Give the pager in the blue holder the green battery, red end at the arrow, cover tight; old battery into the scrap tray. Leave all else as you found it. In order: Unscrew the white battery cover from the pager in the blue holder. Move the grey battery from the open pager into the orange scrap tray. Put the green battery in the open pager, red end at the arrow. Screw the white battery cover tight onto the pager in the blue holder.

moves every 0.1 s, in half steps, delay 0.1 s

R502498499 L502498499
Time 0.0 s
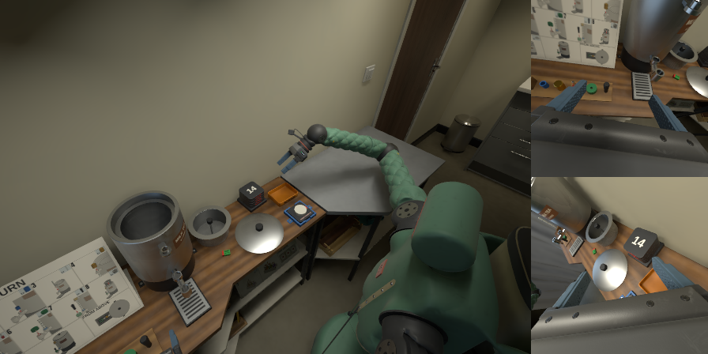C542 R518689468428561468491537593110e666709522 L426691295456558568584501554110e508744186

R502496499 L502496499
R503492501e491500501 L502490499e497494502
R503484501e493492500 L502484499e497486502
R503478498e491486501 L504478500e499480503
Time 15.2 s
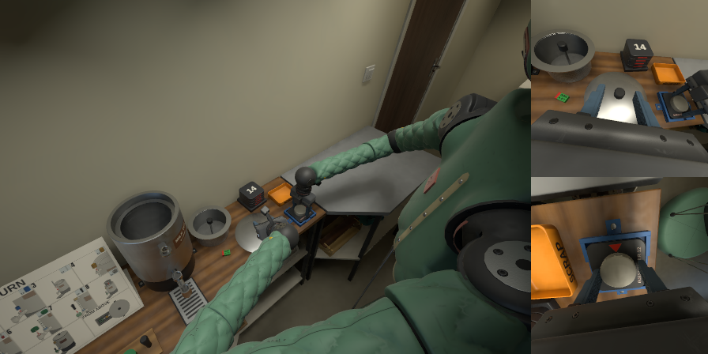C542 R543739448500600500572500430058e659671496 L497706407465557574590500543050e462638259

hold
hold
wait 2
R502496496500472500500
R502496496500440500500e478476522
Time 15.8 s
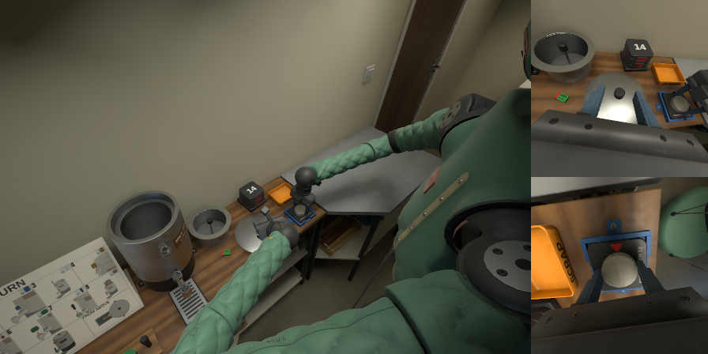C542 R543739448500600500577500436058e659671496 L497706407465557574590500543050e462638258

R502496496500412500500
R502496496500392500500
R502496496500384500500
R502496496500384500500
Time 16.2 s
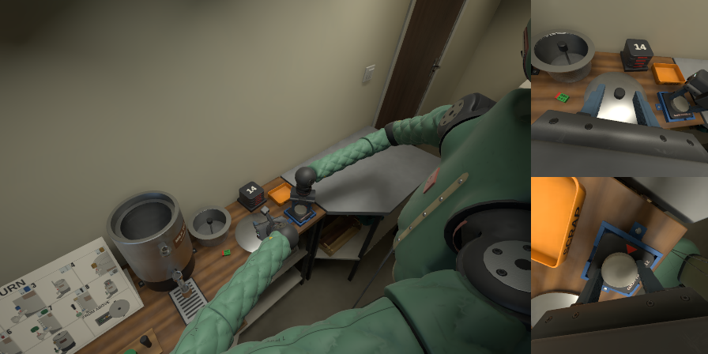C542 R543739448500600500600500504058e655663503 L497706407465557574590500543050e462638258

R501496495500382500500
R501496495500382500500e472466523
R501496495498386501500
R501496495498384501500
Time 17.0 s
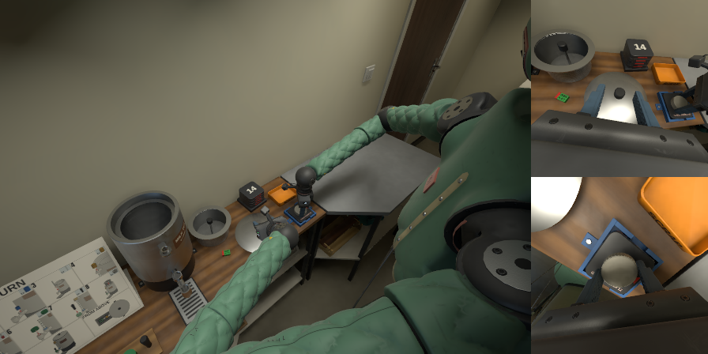C542 R543739448499600500478499598058e646649512 L497706407465557574590500543050e462638258

R502496496499384498500
R502496496500386500500
R502496496499386498500
R502496496499386498500e472474512
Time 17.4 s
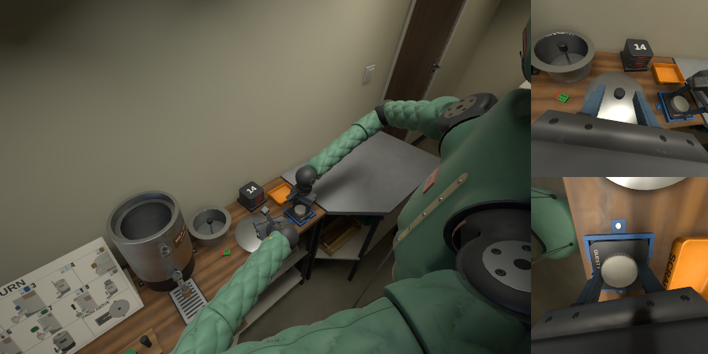C542 R543739448500600500411500546058e643644514 L497706407465557574590500543050e462638258

R502496496499384498500
R502496496499384498500
R502496496500384500500
R502496496500386500500
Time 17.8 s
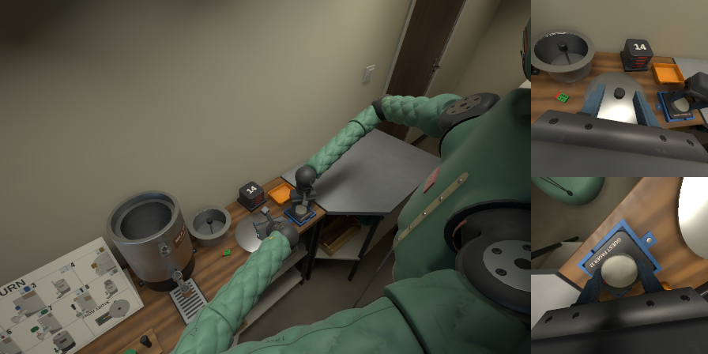C542 R543739448500600500408500461058e639638516 L497706407465557574590500543050e462638258

R502496496499386498500
R502496496501384497500e467478507
R502496496502382499500
R502496496500390500500
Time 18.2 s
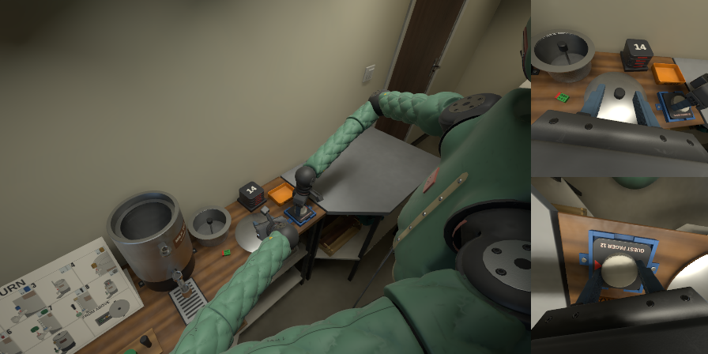C542 R543738448500600500470500405058e635633518 L497706407465557574590500543050e462638258

R502496496500410500500
R502498496500438500510
R502498496499468498500
hold
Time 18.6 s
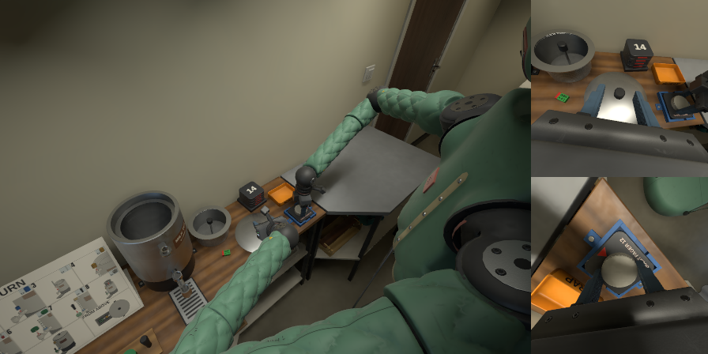C542 R544739447500600500519500402068e633630519 L497706407465557574590500543050e462638258

R499496498
hold
hold
hold
R501496497503528501500
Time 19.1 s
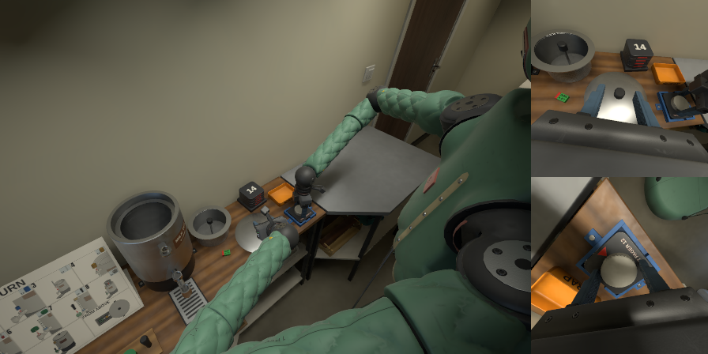C542 R543739447501600500520499402068e632630519 L497706407465557574590500543050e462638258

R501496497503558501500
R501498497500582500500
R501498497500596500500e506518494
R502498496500604500500
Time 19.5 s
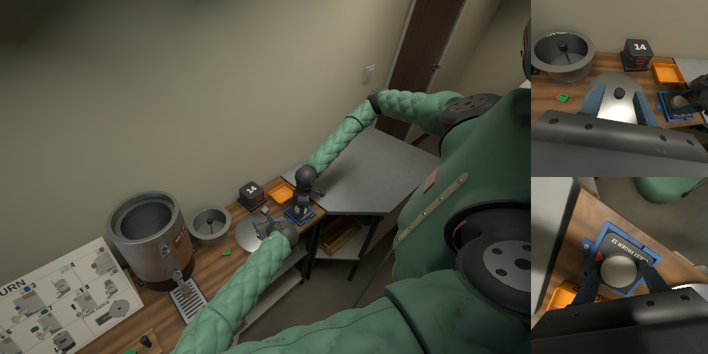C542 R543738447501600500472500404068e635634518 L497706407465557574590500543050e462638258

R501496497500604500500
R502498499500608500500
R501498497501608502500
R501498497501606502500e509522492
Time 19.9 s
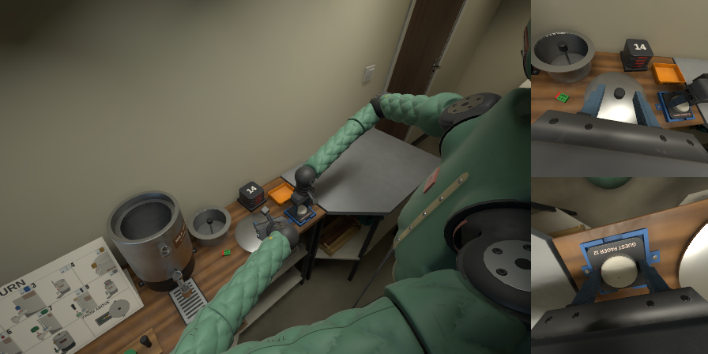C542 R543738447501600499412500453068e639639516 L497706407465557574590500543050e462638258

R501496497500606500500
R499496498500606500500
R501498497500606500500
R502498496500606500500
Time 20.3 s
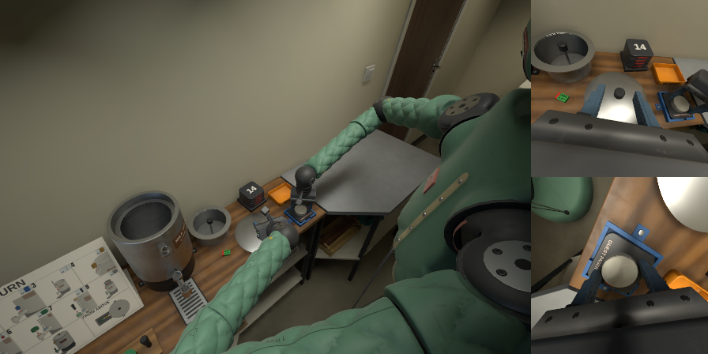C542 R543738447500600499405500531068e642643514 L497706407465557574590500543050e462638258

R502498496500606500500e507522489
R501498497500606500500
R500498500503602501500
R502498499502584499500
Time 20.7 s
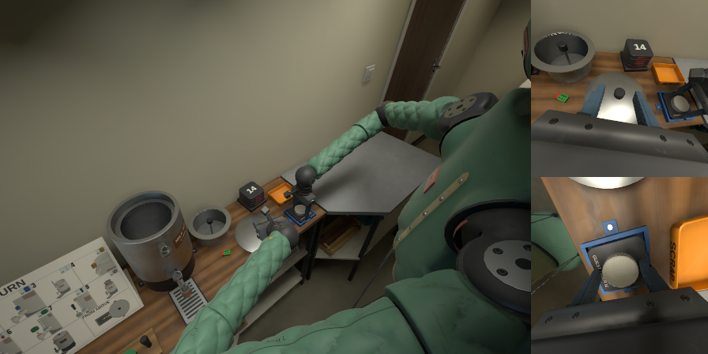C542 R543738447500600499456501590068e646648512 L497706407465557574590500543050e462638258

R501496497500560500480
R501496497500532500500
hold
hold
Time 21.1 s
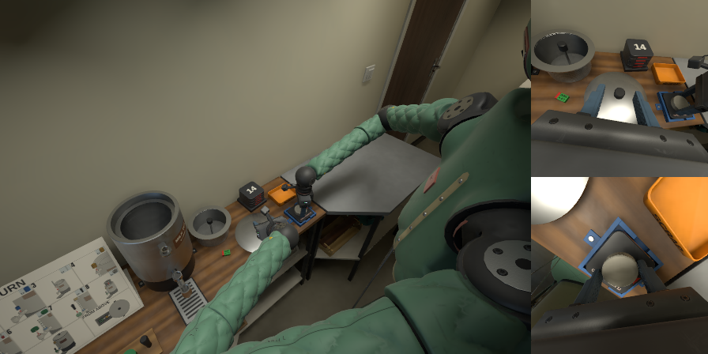C542 R543738447500600499493501600059e647650511 L497706407465557574590500543050e462638258

R501496497501496502500
R501496497501472502500
R501498497500444500500
R501498497500416500500e477482511
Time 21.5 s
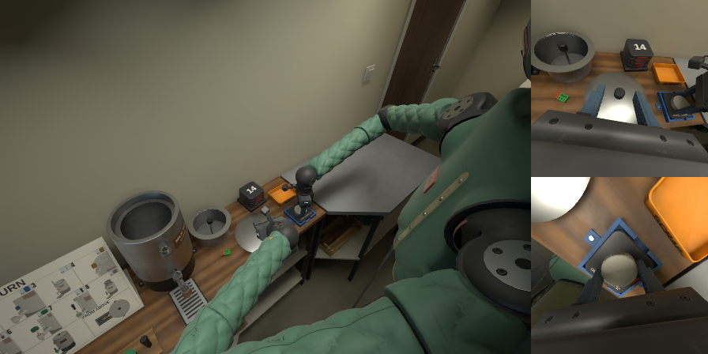C542 R543738447499600500478500598058e646649512 L497706407465557574590500543050e462638258

R501498497500398500500
R502498496500388500500
R502496496500388500500
R502498496500390500500
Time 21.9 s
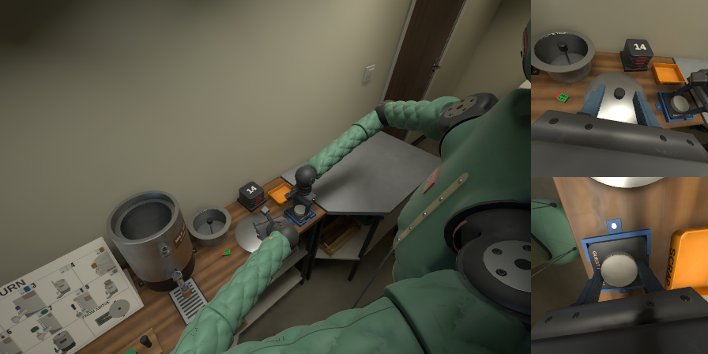C542 R543738448500600500416500554058e643643514 L496706407465557574590500543050e462638258

R502498496500390500500e474476511
R504498495500390500500
R504498495500388500500
R504498495499388498500
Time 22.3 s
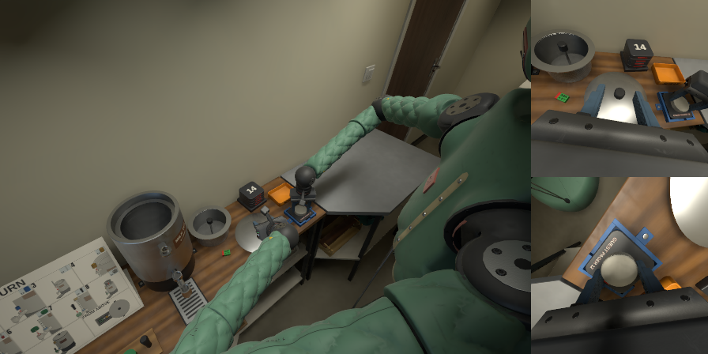C542 R543738448500600500403500474058e639638517 L497706407465557574590500543050e462638258

R504498495499386498500
R504498495499388498500
R504498495499388498500e472478507
R504498495500390500500
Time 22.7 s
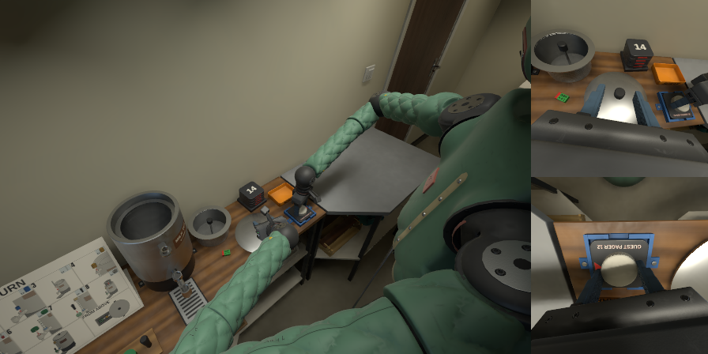C542 R543738448500600500455500411058e635633518 L497706407465557574590500543050e462638258

R504498495500386500500
R504498495499396498500
R505498497499420498500
R505498497500448500510
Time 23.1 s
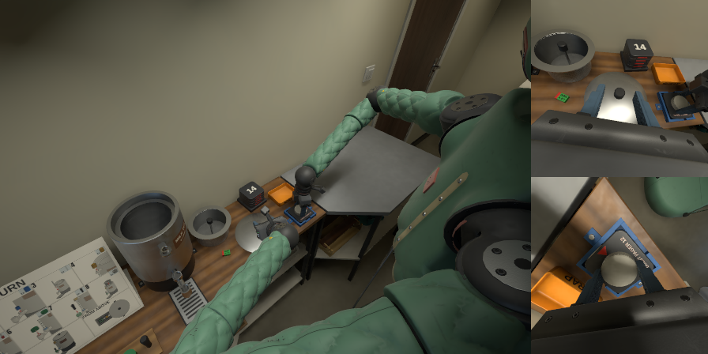C542 R543738447500600500533500405058e632629519 L497706407465557574590500543050e462638258

R502498496500476500500
R502498496
hold
hold
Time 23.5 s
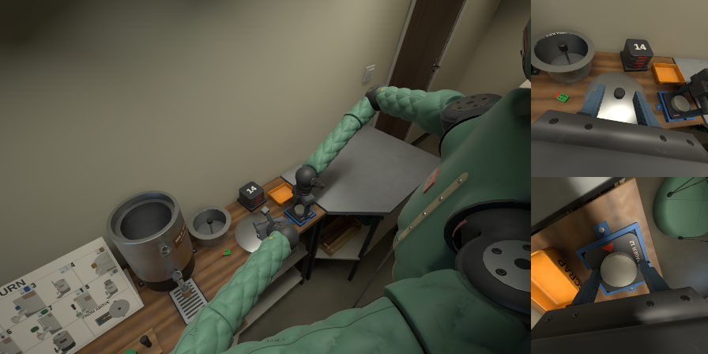C542 R543738447500600500548500412068e631629519 L497706407465557574590500543050e462638258

hold
hold
R501496497500526500500
R501496497500558500500
R503498498500586500500e501516495
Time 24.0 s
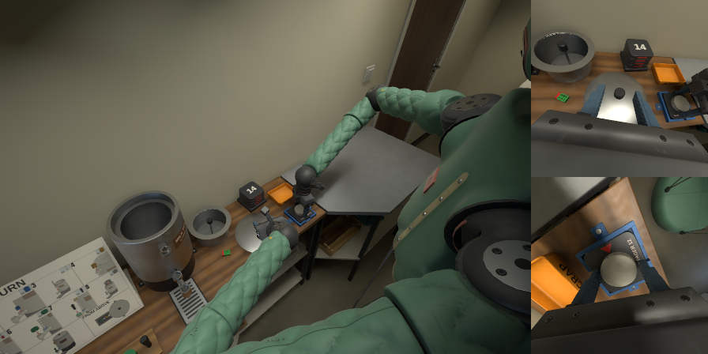C542 R543738447500600500528500404068e632630519 L497706407465557574590500543050e462638258

R503498498500604500500
R501496497500612500500
R501498497500612500500
R501498497500612500500
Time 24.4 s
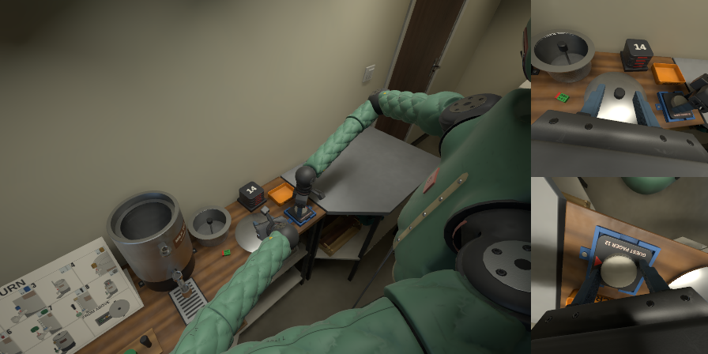C542 R543738447500600500450500414068e636634518 L497706407465557574590500543050e462638258

R501498497500616500500
R501498497500612500500e507522492
R501498497500614500500
R499496498500616500500
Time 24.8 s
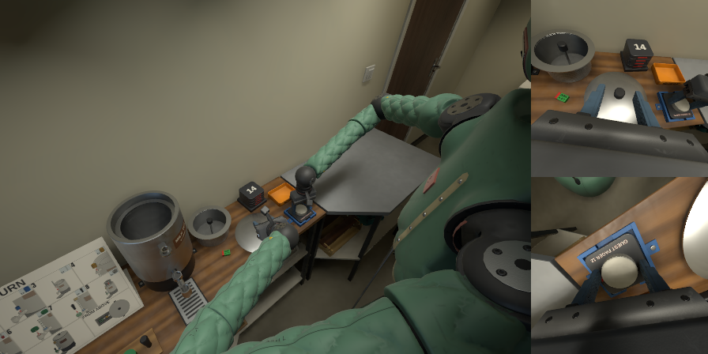C542 R543738447500600499401500483068e640639516 L497706407465557574590500543050e462638258

R501498497500612500500
R501498497500614500500
R502498496502614499500
R501496497502614499500e507524489
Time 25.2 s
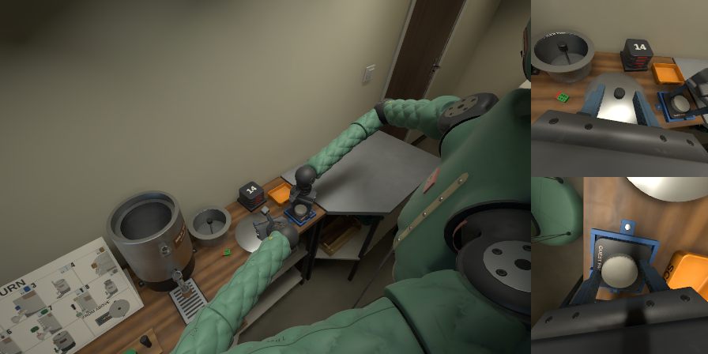C542 R543738447500600499422501563068e644645514 L497706407465557574590500543050e462638258

R501496497501616502500
R500498500501616502500
R502500499500610500500
R502496499500586500500
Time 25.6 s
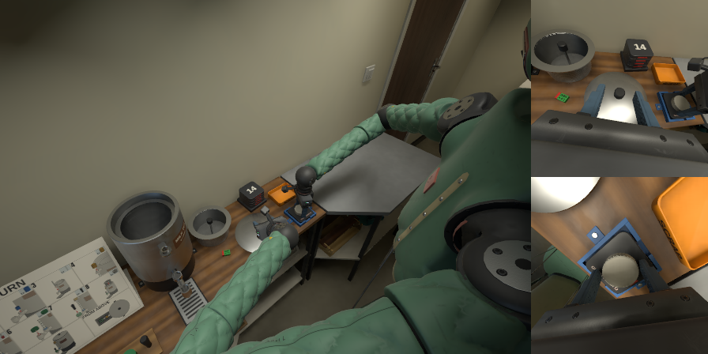C542 R543738447500600499498501600068e648650511 L497706407465557574590500543050e462638258

R501496497500560500480e499514494
R501498497500532500500
hold
hold
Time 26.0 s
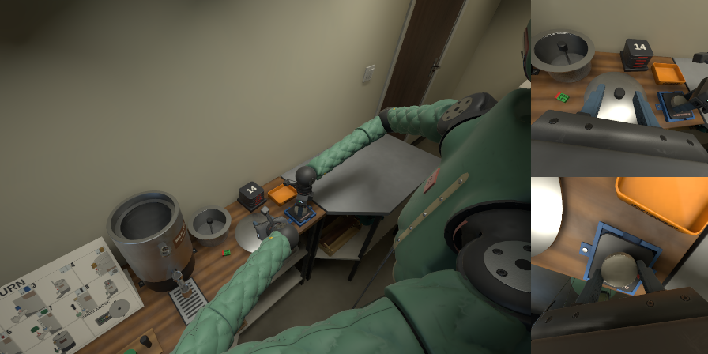C542 R543738447500600499526501596059e649652510 L497706407465557574590500543050e462638258

R501496497502494499500
R501496497502472499500
R501496497500444500500
R501498497500416500500
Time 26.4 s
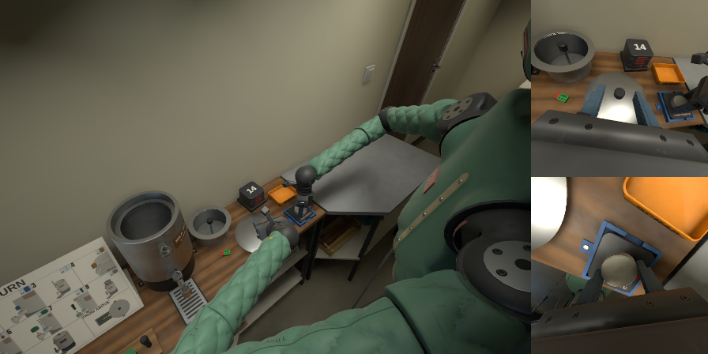C542 R543738448500600500505500600059e647650511 L497706407465557574590500543050e462638258

R502496496500396500500
R502496496500386500500
R502496496500386500500e475476512
R502496496500384500500
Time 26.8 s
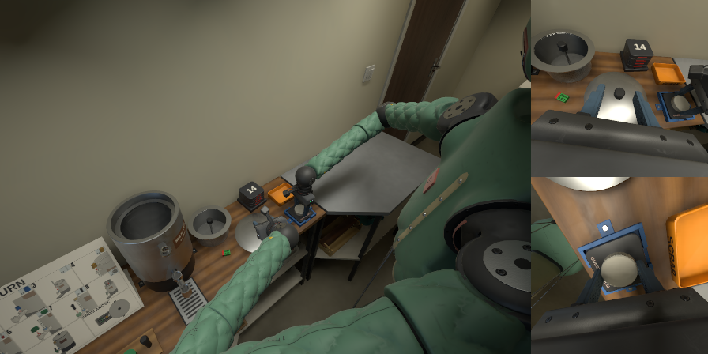C542 R543738448500600500430500571059e644645513 L497706407465557574590500543050e462638258

R501496495500386500500
R501496495500386500500
R502496496499386498500
R502498496499384498500e474476511
